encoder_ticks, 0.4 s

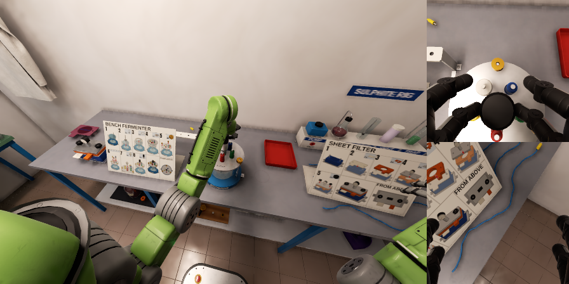R joints 49 -6 81 60 132 126 -130, 425 -613 1119, 33 -47 -82, -82 -57 0, 126, tips 18 -74 147, 18 74 147, -18 74 147, -18 -74 147. L joints -17 2 80 51 126 126 -121, 626 70 1122, 55 0 -84, 1 -100 0, 56, tips 18 36 147, 18 -36 147, -18 -25 147, -18 25 147. Torso joints 721. Base. Camera 114 15 1571, 69 15 -70, 21 -98 0
2603,1984,2970,2736,3549,3481,570,126,18,-74,147,18,74,147,-18,74,147,-18,-74,147,1851,2070,2957,2632,3482,3478,670,56,18,36,147,18,-36,147,-18,-25,147,-18,25,147,721,0,0,2048

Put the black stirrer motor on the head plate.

2603,1983,2970,2737,3549,3482,570,126,18,-74,147,18,74,147,-18,74,147,-18,-74,147,1850,2058,2950,2642,3488,3468,678,56,18,35,147,18,-36,147,-18,-8,142,-18,9,142,721,0,0,2048
